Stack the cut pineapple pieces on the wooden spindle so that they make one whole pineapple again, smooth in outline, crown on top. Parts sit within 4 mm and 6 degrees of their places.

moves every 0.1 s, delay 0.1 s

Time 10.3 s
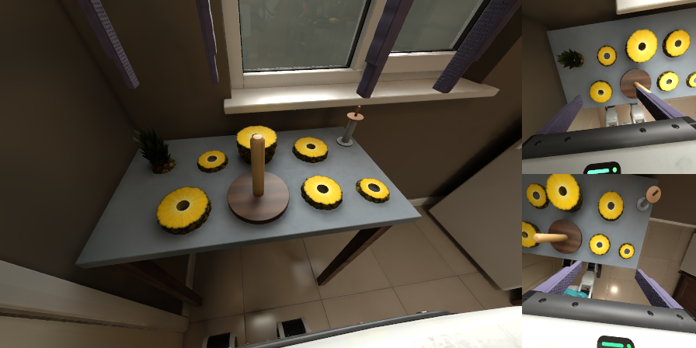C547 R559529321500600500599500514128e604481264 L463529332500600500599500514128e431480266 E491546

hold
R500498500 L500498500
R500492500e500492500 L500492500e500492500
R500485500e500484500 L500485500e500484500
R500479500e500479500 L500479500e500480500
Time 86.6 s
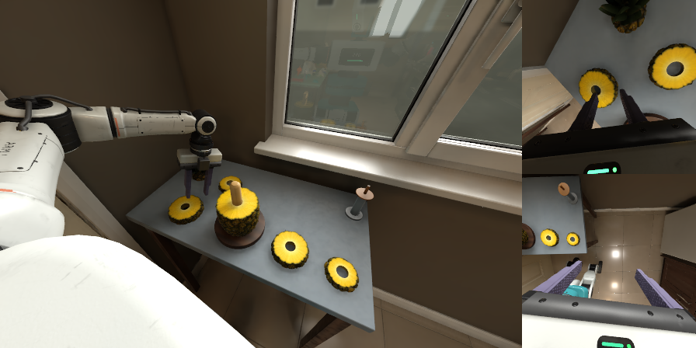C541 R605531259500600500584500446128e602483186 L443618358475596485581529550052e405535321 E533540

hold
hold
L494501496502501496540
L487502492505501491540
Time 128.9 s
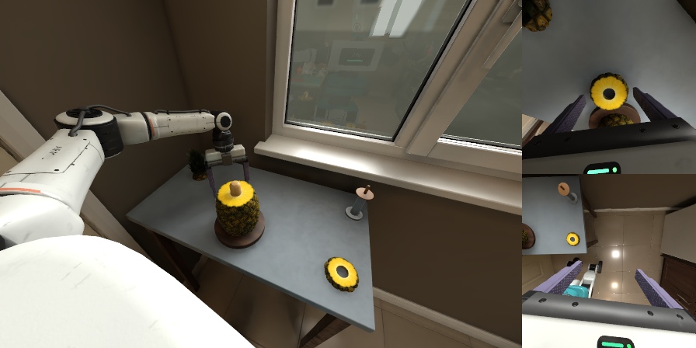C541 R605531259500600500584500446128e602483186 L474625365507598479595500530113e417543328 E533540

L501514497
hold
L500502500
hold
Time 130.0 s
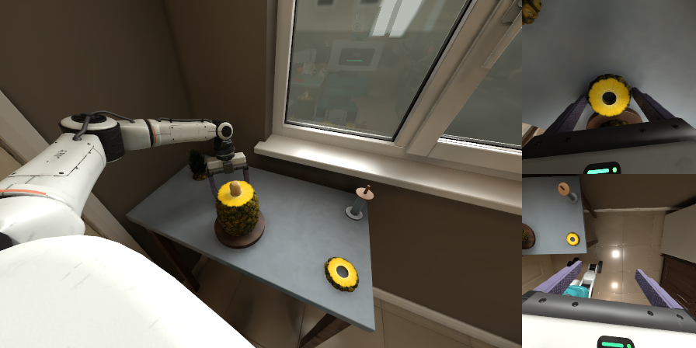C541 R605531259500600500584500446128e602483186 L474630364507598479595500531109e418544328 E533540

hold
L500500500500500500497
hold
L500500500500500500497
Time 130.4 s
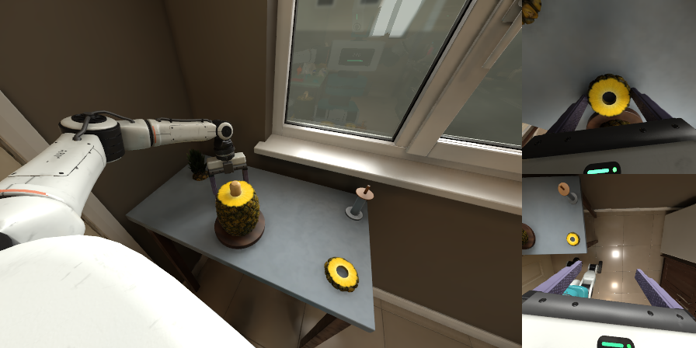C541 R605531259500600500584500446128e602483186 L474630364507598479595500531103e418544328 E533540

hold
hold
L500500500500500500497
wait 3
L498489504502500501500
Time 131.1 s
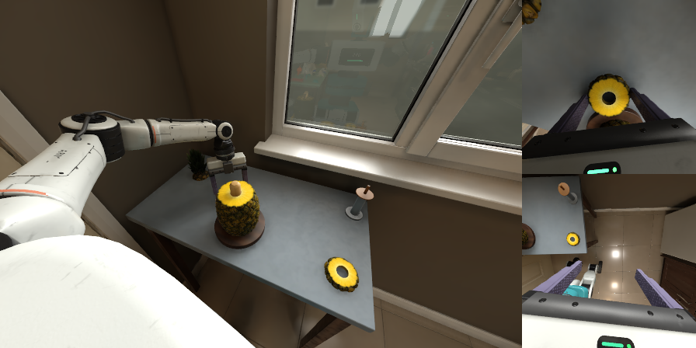C541 R605531259500600500584500446128e602483186 L474630364507598479595500530099e418544328 E533540

L497477508505500501500
L498470508506500501500e492485498
L499467505506500502497
L499459502506500503496
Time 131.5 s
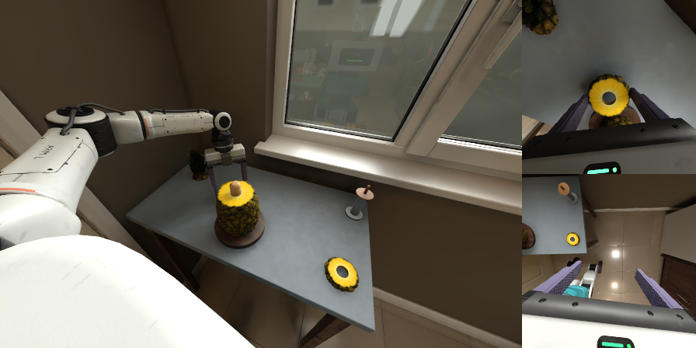C541 R605531259500600500584500446128e602483186 L473618367504599487595500531099e415539326 E533540

L500453500507500503508
L501449499507500502500
L501450497506500502500
L504453488504500502500e496484496
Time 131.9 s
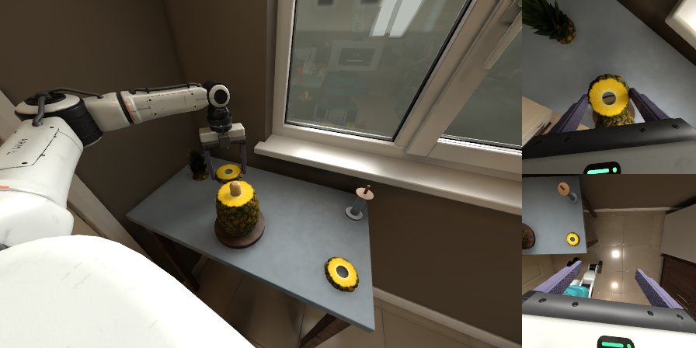C541 R605531259500600500584500446128e602483186 L473596367501600498595500531098e411532324 E533540

L507458477503500501508e498484497
L510465467e497486496
L513473461e498490497
L515484456
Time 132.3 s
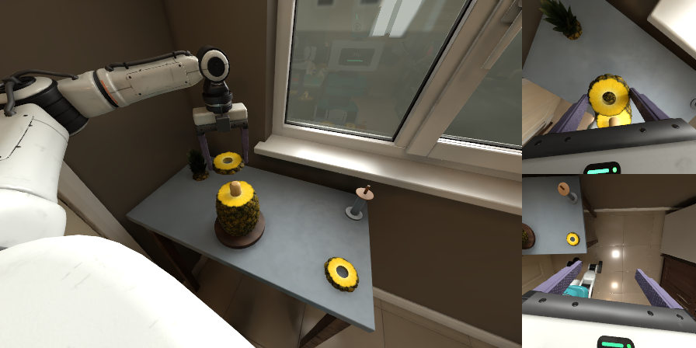C541 R605531259500600500584500446128e602483186 L477580353500600501595500531098e410527323 E533540

L516493454
L513498460
L510500469
L506501483
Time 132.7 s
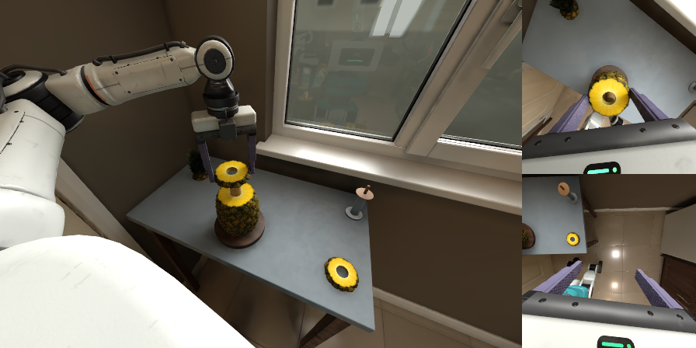C541 R605531259500600500584500446128e602483186 L483579336500600501595500531097e410525323 E533540

hold
L500500499
hold
L500501500
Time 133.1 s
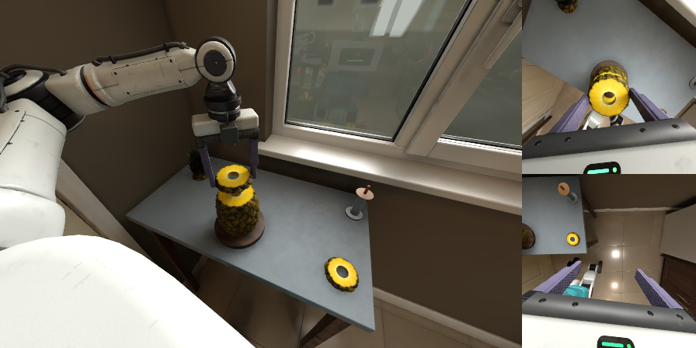C541 R605531259500600500584500446128e602483186 L483579335500600500595500531097e410525323 E533540

L501507500
L501513500499501501500
L501515500
L500514500
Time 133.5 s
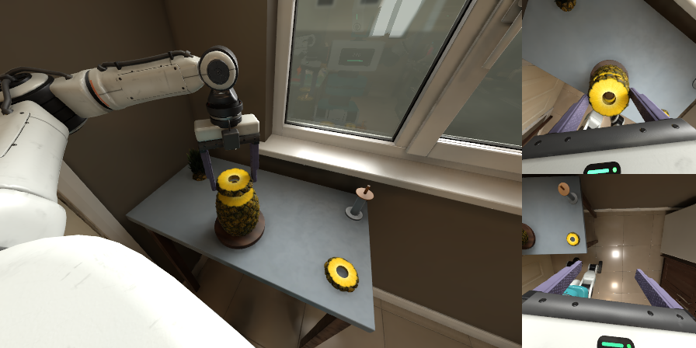C541 R605531259500600500584500446128e602483186 L483583335499600499595501530097e410526323 E533540

L499513500
L500512500
L500512500
L500511500
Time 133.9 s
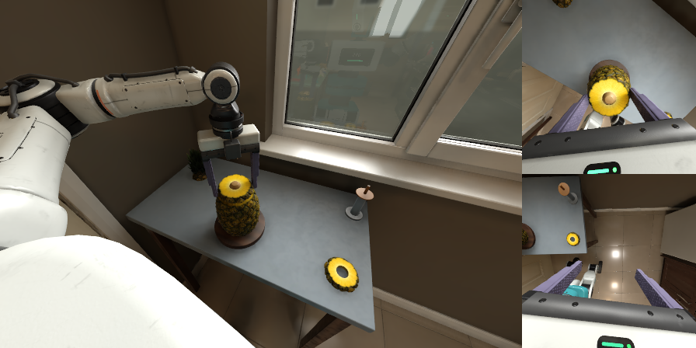C541 R605531259500600500584500446128e602483186 L483589335499600500595501530097e410529323 E533540

L500506499
hold
hold
L500500500500500500517
hold
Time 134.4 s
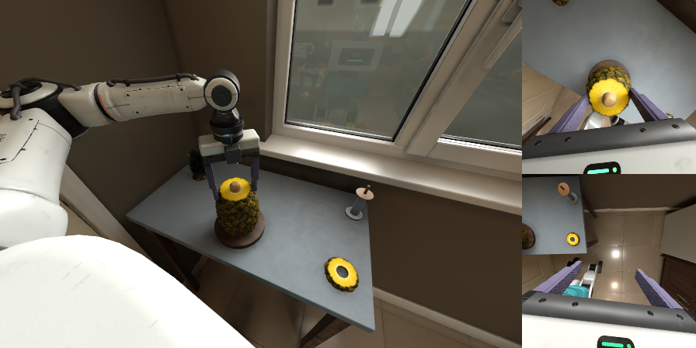C541 R605531259500600500584500446128e602483186 L483591335500600500595501530097e410530323 E533540

hold
hold
hold
L500500500
L500494500
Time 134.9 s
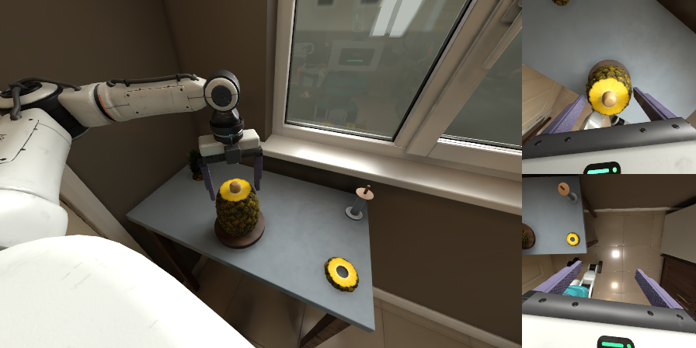C541 R605531259500600500584500446128e602483186 L483591335500600500595500530114e410530323 E533540

L500483500
L500475500
L500474500e502488499
L500481500
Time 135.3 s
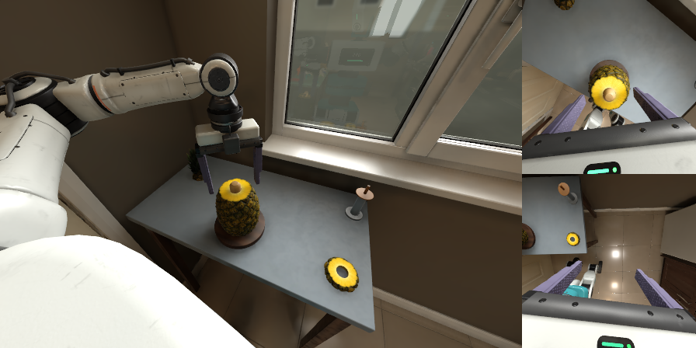C541 R605531259500600500584500446128e602483186 L483582335500600500595500530114e410526323 E533540

L500492500
hold
hold
hold
L512499492499501503460
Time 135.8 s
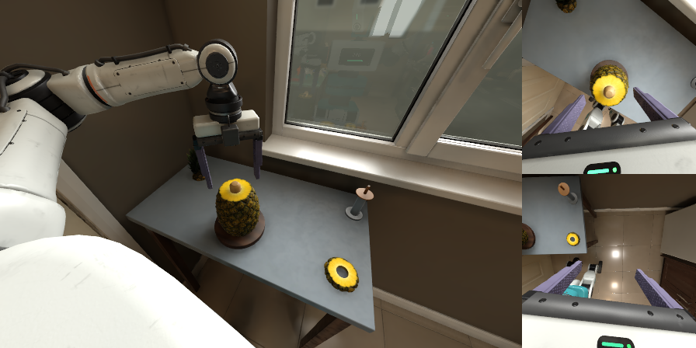C541 R605532259500600500584500446128e602483186 L483580335500600500595500530114e411525323 E533540

L525499484498502506460
L536502478498503507460
L541506475498504506500
L542512474499504503460e548493510
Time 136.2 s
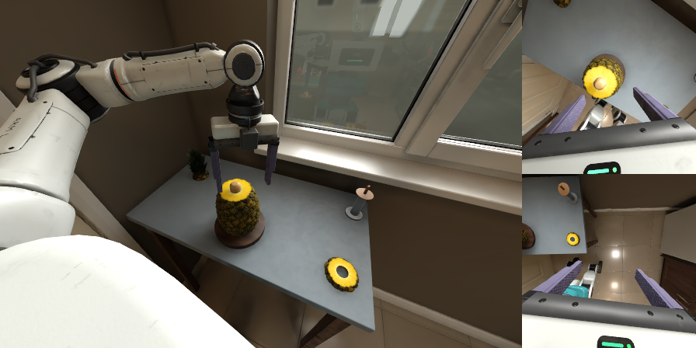C541 R605532259500600500584500446128e602483186 L495580327491600497596510526093e430521329 E533540

L541518474500504500460e544496506
L539524476500503499466
L537529478500503499500
L535533480500503499500
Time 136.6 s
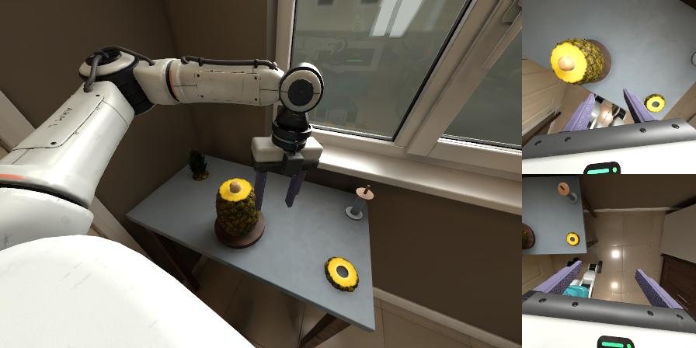C541 R605531259500600500584500446128e602483186 L511587318489599498597512522058e444520331 E533540

L534535480499503499500
L533535480499503499500
L533535481500503499500
L533536481501503499500e537516493
